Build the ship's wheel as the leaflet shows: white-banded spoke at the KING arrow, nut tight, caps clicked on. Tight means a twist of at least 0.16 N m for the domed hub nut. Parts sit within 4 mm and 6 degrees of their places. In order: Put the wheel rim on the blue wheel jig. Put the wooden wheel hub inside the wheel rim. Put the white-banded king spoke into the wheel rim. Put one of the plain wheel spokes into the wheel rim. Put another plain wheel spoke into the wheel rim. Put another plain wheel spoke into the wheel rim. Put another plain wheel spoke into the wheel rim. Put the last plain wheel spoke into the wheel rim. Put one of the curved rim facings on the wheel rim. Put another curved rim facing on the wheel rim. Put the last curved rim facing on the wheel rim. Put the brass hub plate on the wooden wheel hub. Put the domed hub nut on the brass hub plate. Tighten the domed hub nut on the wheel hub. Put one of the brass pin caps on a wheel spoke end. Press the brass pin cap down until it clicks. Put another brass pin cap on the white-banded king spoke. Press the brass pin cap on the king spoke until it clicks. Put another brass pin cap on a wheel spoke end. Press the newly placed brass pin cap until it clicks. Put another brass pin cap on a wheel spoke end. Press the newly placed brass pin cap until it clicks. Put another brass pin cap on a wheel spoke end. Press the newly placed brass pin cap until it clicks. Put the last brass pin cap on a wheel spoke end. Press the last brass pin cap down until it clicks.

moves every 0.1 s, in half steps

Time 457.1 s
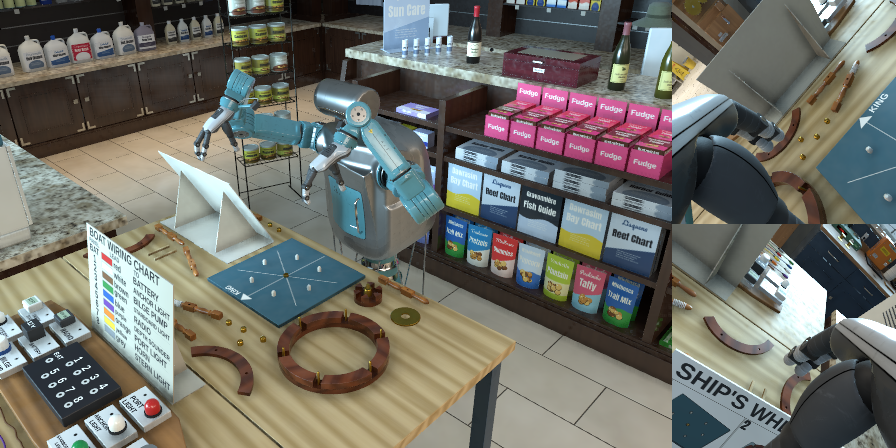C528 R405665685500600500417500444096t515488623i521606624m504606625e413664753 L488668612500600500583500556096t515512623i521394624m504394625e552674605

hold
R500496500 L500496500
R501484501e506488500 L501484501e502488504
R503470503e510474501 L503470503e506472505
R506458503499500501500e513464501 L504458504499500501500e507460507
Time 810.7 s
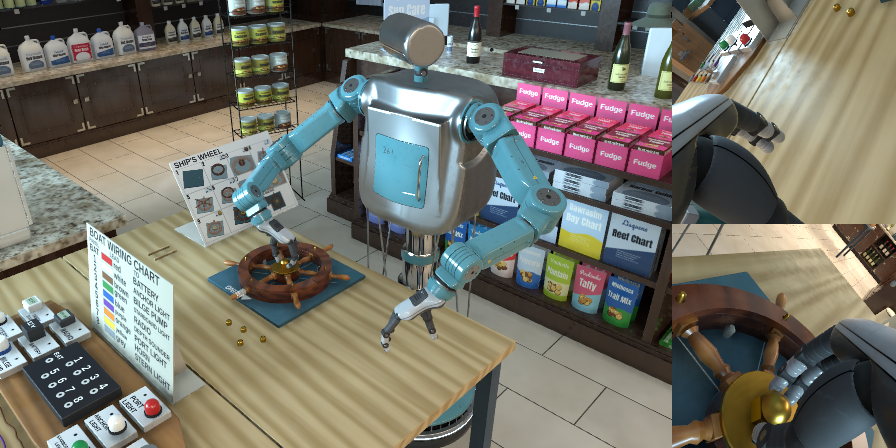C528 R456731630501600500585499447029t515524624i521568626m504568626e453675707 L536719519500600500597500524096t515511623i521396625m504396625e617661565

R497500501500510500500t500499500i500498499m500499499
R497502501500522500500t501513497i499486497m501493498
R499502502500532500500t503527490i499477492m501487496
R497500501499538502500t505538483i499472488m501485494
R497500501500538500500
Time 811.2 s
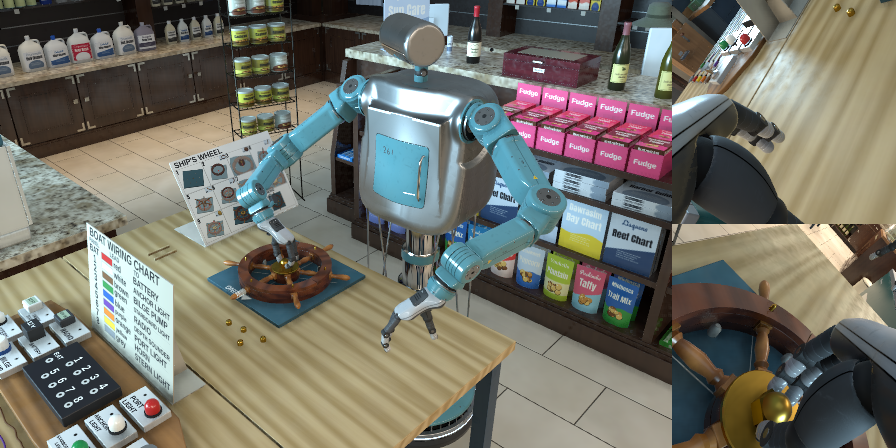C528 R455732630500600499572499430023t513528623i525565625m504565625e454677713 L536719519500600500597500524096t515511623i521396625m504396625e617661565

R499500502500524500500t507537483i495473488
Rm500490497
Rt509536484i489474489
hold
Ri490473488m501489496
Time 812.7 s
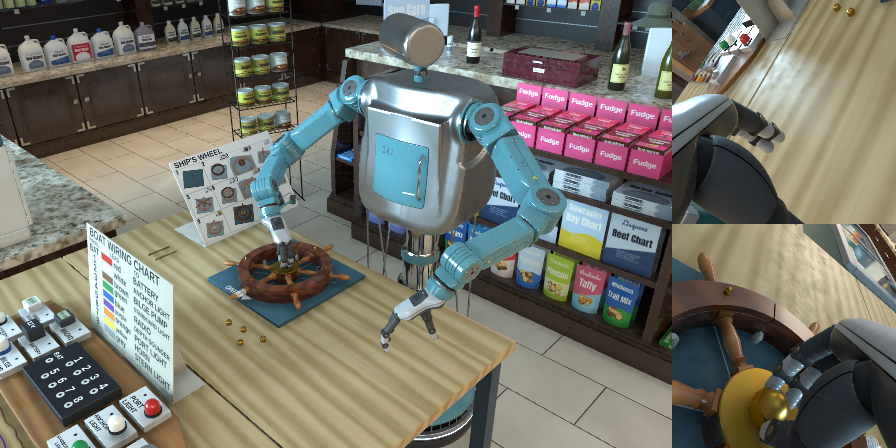C528 R455732630500600499536499407021t511529623i524565626m504563625e455678722 L536719519500600500597500524096t515511623i521396625m504396625e617661565

R502500501500508500500t516537482i496470486
R499500502500512500500
R499500502502516501500
R500500500502516501500t516538482i498471487m501490495
R500500500500512500500
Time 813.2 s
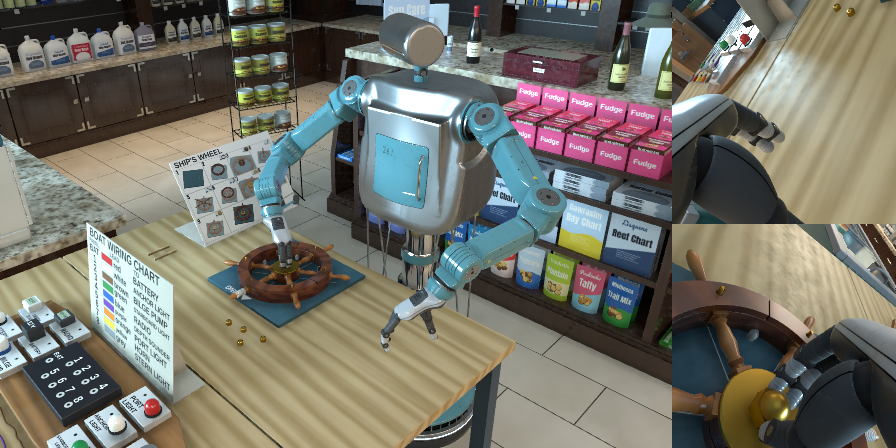C528 R455732630500600499527499404021t511528623i523565626m504563625e455679723 L536719519500600500597500524096t515511623i521396625m504396625e617661565

Rt517538482i497470486
Ri494469485m501491496
hold
hold
Rt510521494i497484495m500495499
R501498503t500501500i501500500m499500500
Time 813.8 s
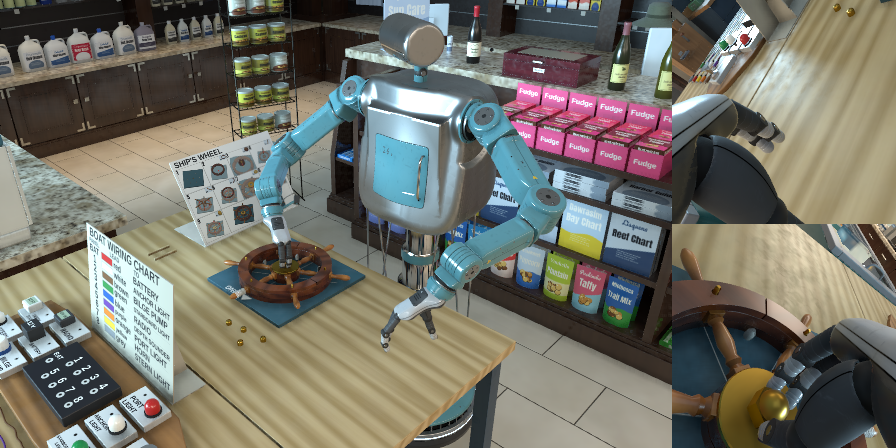C528 R455732630500600499526499403022t511527624i523566626m504563625e456679724 L536719519500600500597500524096t515511623i521396625m504396625e617661565

Rt500499500i500501500m500501500
R501498503t501499500i500501500m500501500
R502496501t501498500i499501500m501501500
Rt501498499i500502499m500502499
Rt502492500i499507499m500509499
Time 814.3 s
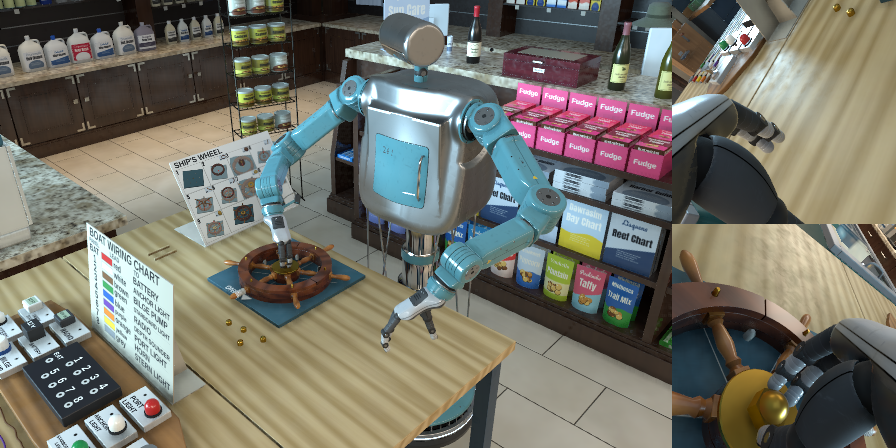C528 R455731630500600499525499403029t511524623i524569626m504567625e456679724 L536719519500600500597500524096t515511623i521396625m504396625e617661565

Rt503491500i498509499m500513499
Rt503494501i498506500m500508501
Rt502498501i499502500
Rm500499501
Rt501501500i499499500e504506499
Re518522497
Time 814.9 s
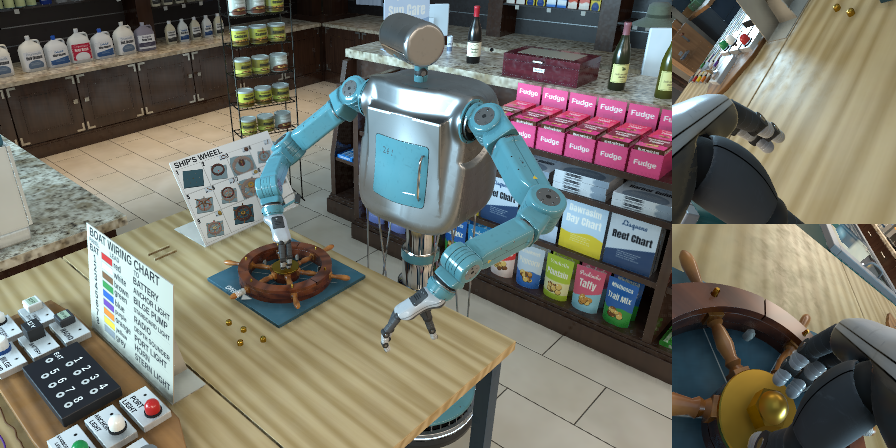C528 R455731630500600499525499403044t515517624i522576625m504576625e456679724 L536719519500600500597500524096t515511623i521396625m504396625e617661565

Re529534495
Re534538492
Re535538488
Re531530489
hold
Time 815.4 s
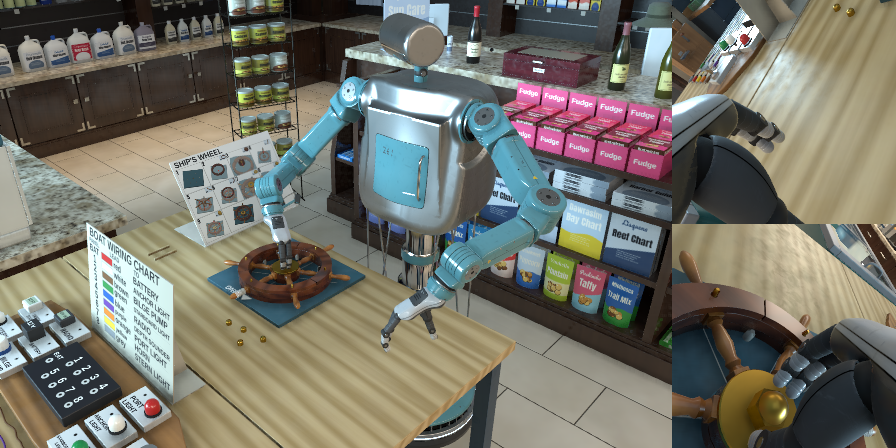C528 R455731630500600499525499403043t515518624i521576625m504576625e464688722 L536719519500600500597500524096t515511623i521396625m504396625e617661565

hold
hold
R500480500t500504500i500495500m500495500
R498458506
R492444531500506500500t500504500i500495500m500495500
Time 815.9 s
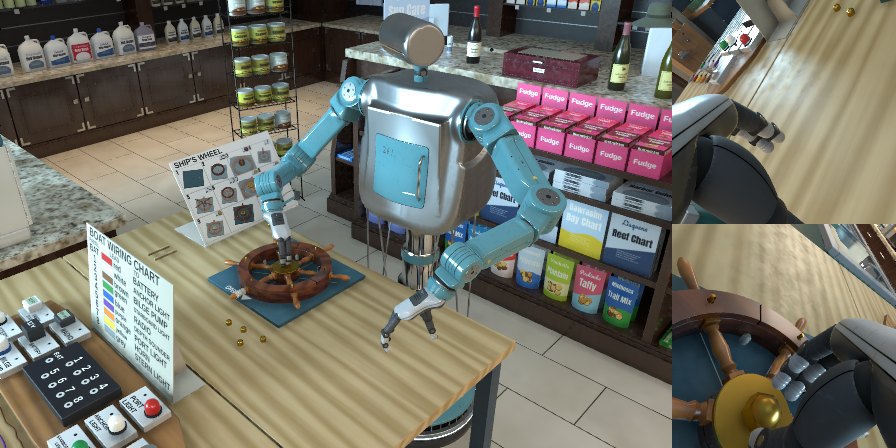C528 R455727630500600499525499403037t515520624i521572625m504572625e463688722 L536719519500600500597500524096t515511623i521396625m504396625e617661565

R487446559500514500500t500504500
R481464584501520498500t500508499i500495499m500497499
R479484598503522499500t500501500i500499500m500499500
R477496604503524499500t500504499i500497499m500498499
R477500604500524500500t500498501i500502501m500501501e520458607
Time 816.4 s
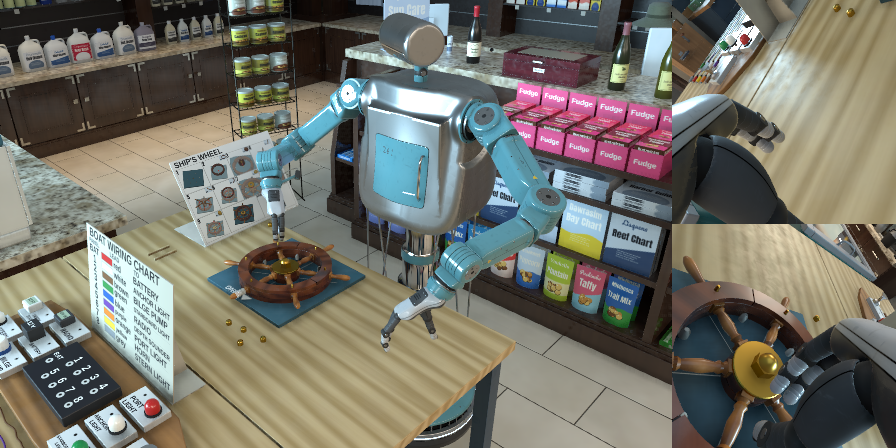C528 R451719652500600500507500400028t515526624i521568625m504569625e463680745 L536719519500600500597500524096t515511623i521396625m504396625e617661565

R475502603500524500500
R474502605502524501500
R477500604503524499500e529426593
R478500602501522498500e550454579
R478502602500522500500e576492564
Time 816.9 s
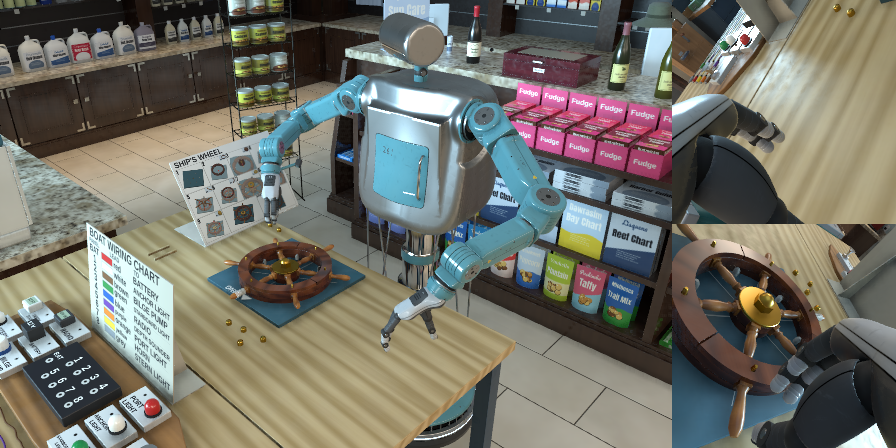C528 R444718679500600499486499401031t515524625i521570626m504570626e472665770 L536719519500600500597500524096t515511623i521396625m504396625e617661565

R476502606502524501500e587506555
R478502608503526499500
R478504608504524499500
R476514606504524499500
R479526598503522499500
